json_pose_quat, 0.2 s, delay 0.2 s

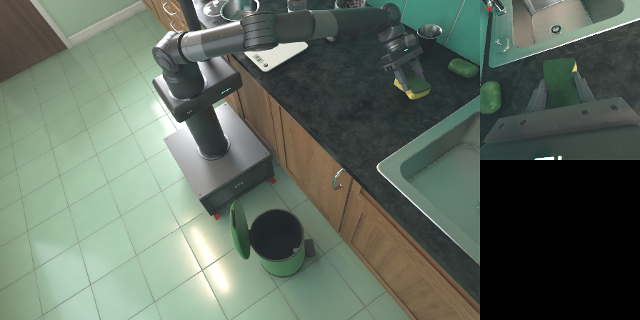R 671 578 914, 76 -4 -65, -5 -100 0, 50. Camera 1086 -159 1722, -53 14 -83, 51 84 -19
{"arm": {"position": [0.671, 0.578, 0.914], "rotation": [0.010, 0.908, -0.021, 0.417], "gripper": 0.050}}

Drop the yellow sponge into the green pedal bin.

{"arm": {"position": [0.670, 0.496, 0.977], "rotation": [0.011, 0.911, -0.025, 0.412], "gripper": 0.048}}
